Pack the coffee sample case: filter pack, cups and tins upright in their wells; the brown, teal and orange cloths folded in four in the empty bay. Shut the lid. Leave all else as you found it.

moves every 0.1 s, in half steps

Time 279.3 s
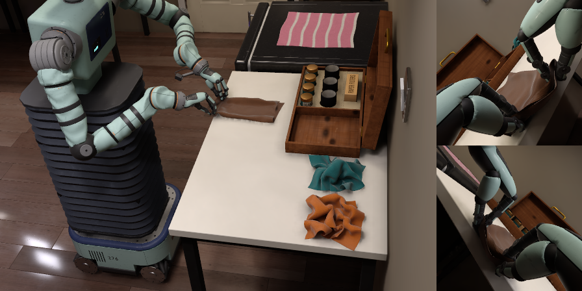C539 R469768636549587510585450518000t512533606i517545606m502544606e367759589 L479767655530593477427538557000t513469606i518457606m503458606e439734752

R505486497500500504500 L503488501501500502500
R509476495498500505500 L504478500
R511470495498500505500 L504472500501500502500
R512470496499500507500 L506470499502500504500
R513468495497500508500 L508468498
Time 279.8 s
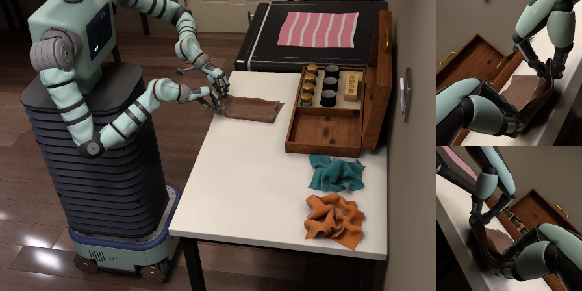C539 R472763635544589510587455519000t512532606i517545606m502544606e373758588 L480762654528594478426535557000t513469606i518457606m503459606e442731751

R515464494497500508500 L513466498503500501500
R518462495498498510500 L514464497504500503500
R521460494497498508500 L515462499504498503500
R523456493497498508500 L517460498502498504500
R523456493497498508500 L518458495502498504500e527466491
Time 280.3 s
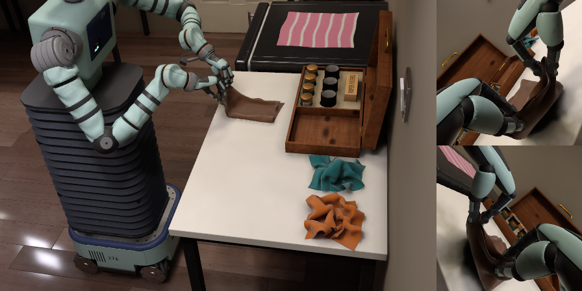C539 R478752633535593508591464521000t512533606i517545606m502544606e385754589 L485752653525595481424532557000t514469606i518457606m503459606e447726749

R523458493497498508500 L519456497504498503500e526464489
R523456493498500510500 L519456497505498504500
R521456494498500510500 L517456498
R521460494497498508500 L517460498502498504500
R520462494496498506500 L514464497502498504500
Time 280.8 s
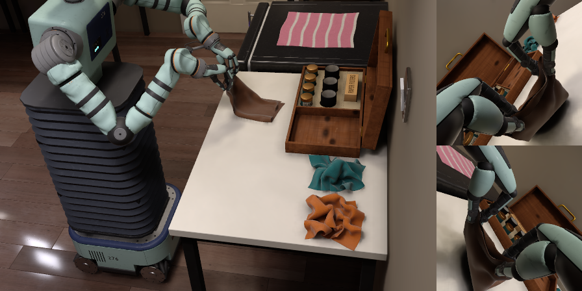C539 R484742632528596507593471523000t512533606i518545606m502544606e399748590 L490743652522596483422528557000t514469606i518457606m503459606e453717746

R513472495498500505500 L511472499
R506482495499500503500 L506480499503500501500
R503490496498500501500
hold
hold
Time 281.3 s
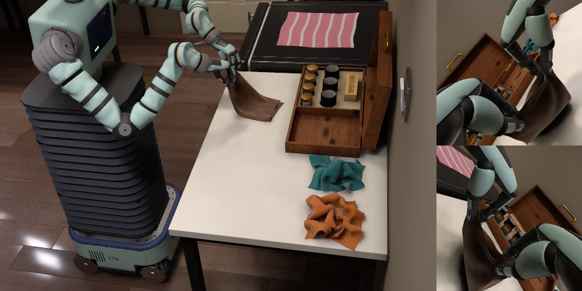C539 R486738631525597506594474523000t513534605i518546606m502541605e403745591 L492739652521597485422526557000t514469606i518457606m503459606e454714745

hold
Ri498476488
hold
hold
R499490498 L500490500
R503480496 L504480500
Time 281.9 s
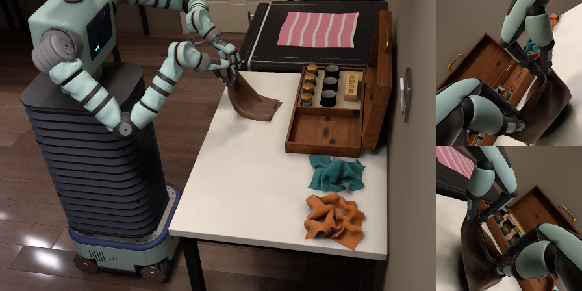C539 R487737631525597506594474524000t513535605i518546606m502540604e404744591 L492738652521597485422526557000t514469606i518457606m503459606e455714745

R509468495499500503500 L508468498501500502500
R513458495 L512458496
R515454494499500503500 L515452494501500502500
R515452494499500503500 L515450494502500504500
R515450494499500503500 L513448495
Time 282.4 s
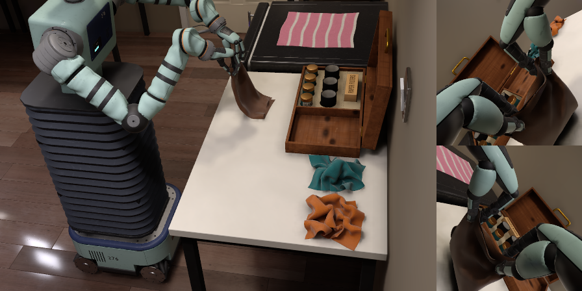C539 R491726630522597506594477524000t513535605i518546606m502540604e412738592 L496726651519597486421523557000t514469606i518457606m503459606e458707742

R515450494499500503500 L513448495503500501500
R513450495499500503500 L513450495504500503500
R512448496 L511448495
R509448495499502503500 L508448494501500502500
R506448495 L506448495501500502500
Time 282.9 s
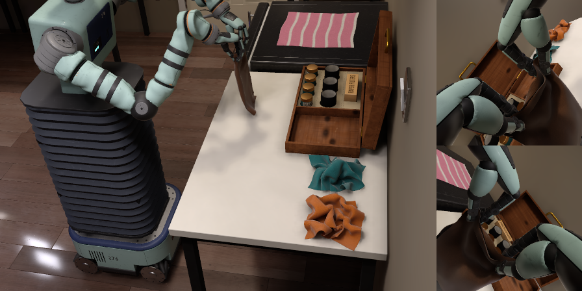C539 R495713629519598505595480523000t513535605i518546606m502540604e420727593 L500713649516598488421520557000t514469606i518457606m503459606e461698738

R504448495498500501500 L505448497501500502500
R503448496499500503500 L504448498503500501500
R503450496 L503448496503500501500
R503454496 L503452496501500502500
R501464497498500501500 L501464497501500502500
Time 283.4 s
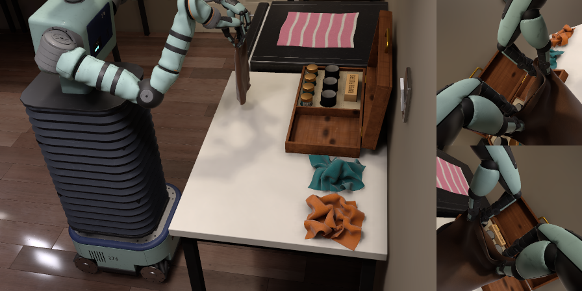C539 R497700628518598504595482524000t513535605i518546606m502540604e427717594 L501700648515598489420518558000t514469606i518457606m503459606e463689735

R499474498 L500476500
L498486501
R497494499
hold
R497496499 L497496499
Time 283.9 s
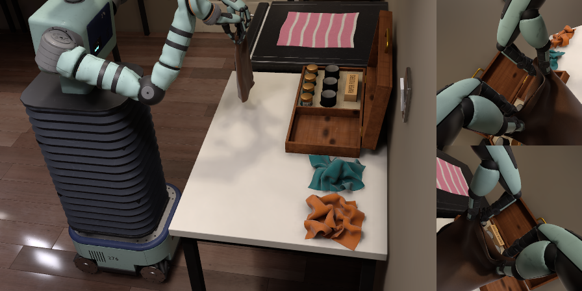C539 R497698628517598504596482524000t513535605i518546606m502540604e428715594 L502698648515598490420518557000t514469606i518457606m503459606e463687734

hold
hold
B504498500
B513493500
B523488501
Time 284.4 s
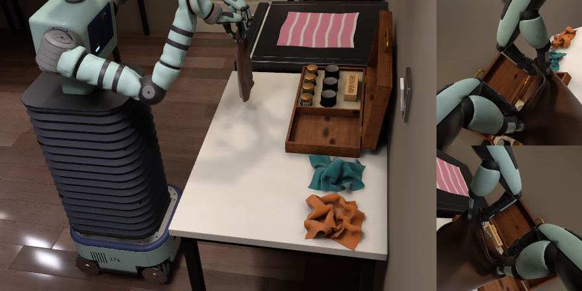C539 R498697627518598503595482524000t513535605i518546606m502540604e430715592 L503697647515598489420519557000t514469606i518457606m503459606e465687732

B533483501
B542478501
B549475501
B554473501
B555472501
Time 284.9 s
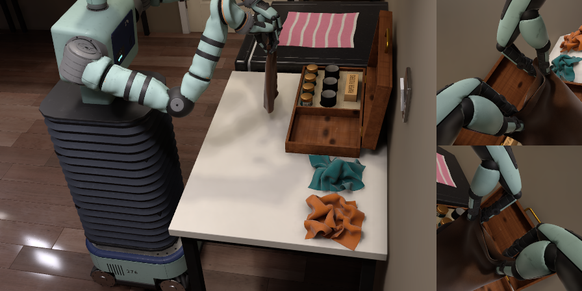C539 R523698606517598504595482524000t513535605i518546606m502540604e451715575 L527698627515598490420518557000t514469606i518457606m503459606e486687715

B554472502
B551473502
B545476501
B537481500
B528486500
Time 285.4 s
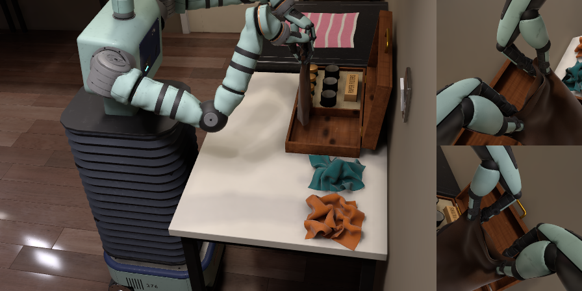C539 R543699589517598504595482524000t513535605i518546606m502540604e474715556 L547699610514598490420517557000t514469606i518457606m503459606e507686697

B518491501
hold
hold
R492494506500500500500
hold
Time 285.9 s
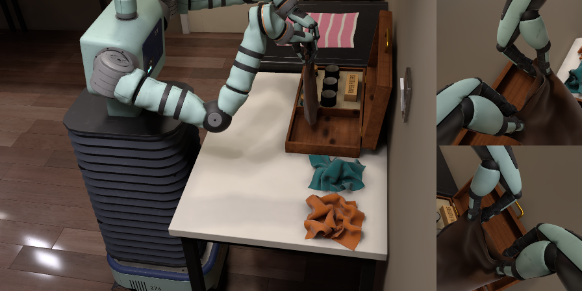C539 R545698588517598504595482525000t513535605i518546606m502540604e478715553 L550698608515598490420518557000t514469606i518457606m503459606e511686693

hold
hold
hold
hold
hold
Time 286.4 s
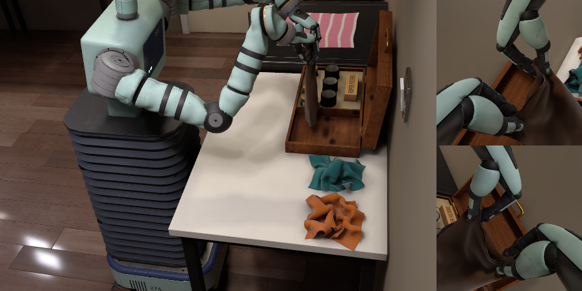C539 R546698587517598504595483525000t513535605i518546606m502540604e478715553 L551698608515598490420518557000t514469606i518457606m503459606e511686693

hold
hold
hold
hold
hold
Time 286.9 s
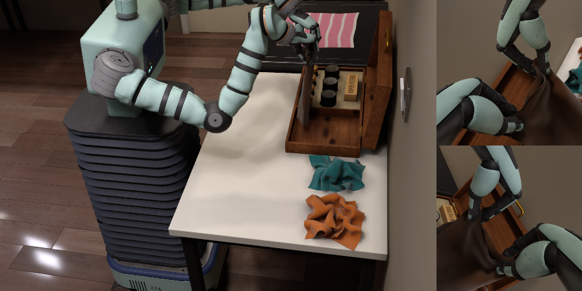C539 R546698587517598504595483525000t513535605i518546606m502540604e478715553 L551698608515598490420518557000t514469606i518457606m503459606e511687693

hold
hold
hold
hold
hold
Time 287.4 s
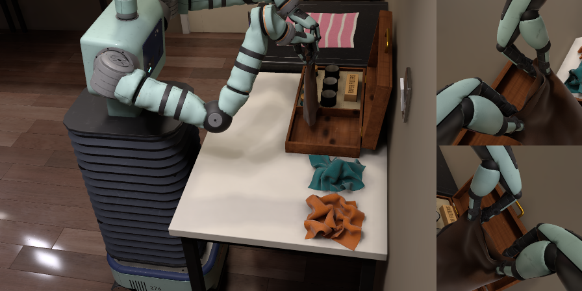C539 R546698587517598504595483525000t513535605i518546606m502540604e478715553 L551698608515598490420518557000t514469606i518457606m503459606e511686693

hold
hold
hold
hold
hold
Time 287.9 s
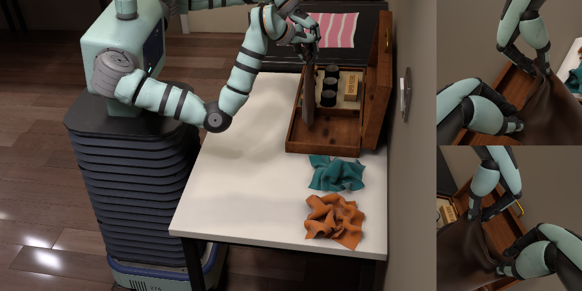C539 R546698587517598504595483525000t513535605i518546606m502540604e478715553 L551698608515598490420518557000t514469606i518457606m503459606e511686693

hold
hold
hold
hold
hold
